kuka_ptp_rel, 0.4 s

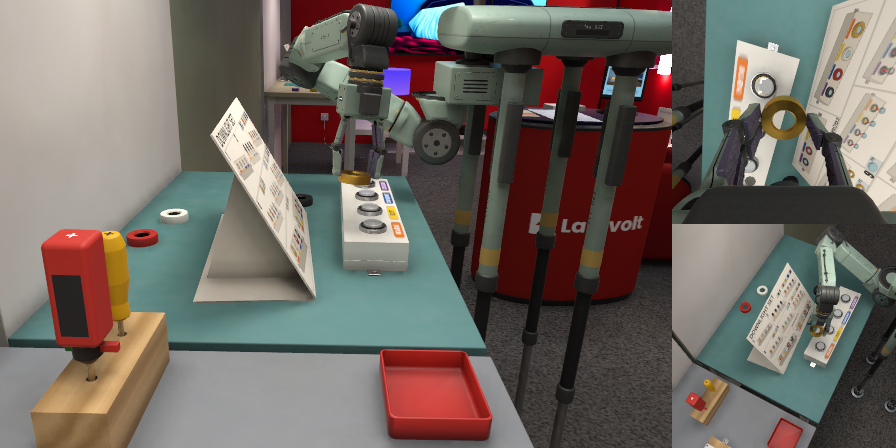R joints 9 115 -63 116 119 -98 11, 433 327 169, 8 7 -99, 96 25 10, 58. Torso joints 605. Base. Camera 479 1314 413, -1 -94 -34, -100 0 3

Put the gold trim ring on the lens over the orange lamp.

PTP_REL {A1 -9.93, A2 -2.98, A3 -7.46, A4 -1.53, A5 -1.38, A6 1.81, A7 -5.57}
GRIP(50.7)
